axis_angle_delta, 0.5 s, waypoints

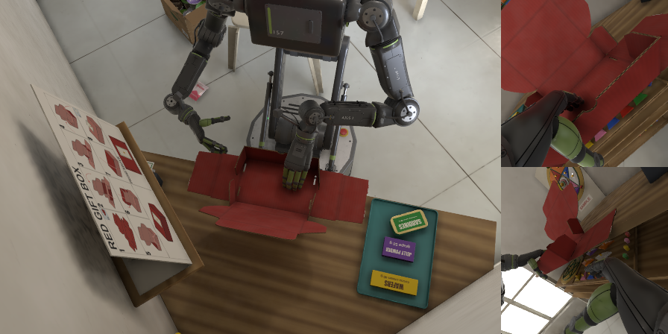R 312 -200 815, -18 98 -12, 98 17 -7, 96, tips 15 -12 123, 21 106 124, 4 106 125, -13 107 122, -28 104 102. L 413 66 853, 5 0 -100, -99 16 -5, 96, tips 16 8 123, 21 -106 124, 4 -107 125, -13 -106 122, -28 -103 103. Base. Camera 1025 225 2315, -37 -19 -91, -25 96 -9

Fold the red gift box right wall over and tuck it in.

right position: 2.1 0.3 -0.3; rotation: 0.75 -0.66 0.07 0.1; thumb: 0.0 0.0 0.0; index: 0.0 0.0 0.0; middle: 0.0 0.0 0.0; ring: 0.0 0.0 0.0; little: 0.0 0.0 0.0
left position: -0.2 0.1 -1.0; rotation: 0.13 0.99 0.02 2.8; gripper: 9.6; thumb: 0.0 0.0 0.0; index: 0.0 0.0 0.0; middle: 0.0 0.2 0.2; ring: 0.0 0.0 0.0; little: 0.0 -0.2 0.0
base: 0.0 0.0 0.0
